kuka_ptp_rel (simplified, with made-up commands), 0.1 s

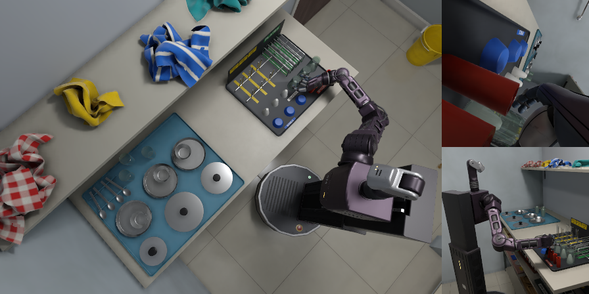R joints -41 37 56 90 -60 63 27, 287 -523 76, 85 -32 -42, 35 94 0, 63, tips 13 1 104, 20 77 105, 5 77 105, -9 34 55, -19 34 49. Torso joints 715. Base. Camera 509 168 1290, 5 -21 -98, -96 -27 0

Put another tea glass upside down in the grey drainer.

PTP_REL {A1 -2.39, A2 -0.44, A3 2.63, A4 3.22, A5 0.76, A6 -0.25, A7 2.93}
GRIP(63.1)
SET_ring({ring_x 0.0, ring_y -0.9, ring_z 0.2})
